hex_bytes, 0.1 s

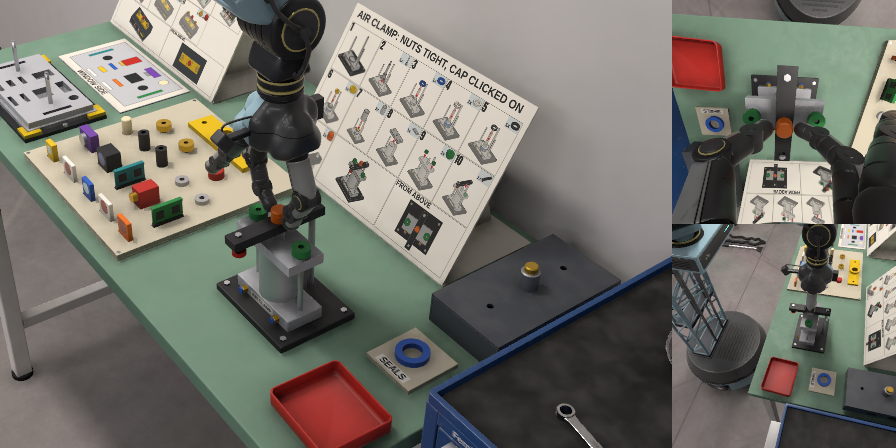R -47 800 1117, 0 100 0, -60 0 80, 27, tips 0 -27 175, 30 122 159, 0 24 178, -30 122 159. Base. Camera 981, 2 60 80, 100 -4 0

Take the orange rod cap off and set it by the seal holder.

800800800800800800D0C8008247FD8008008008007EB7F7800800800800800800
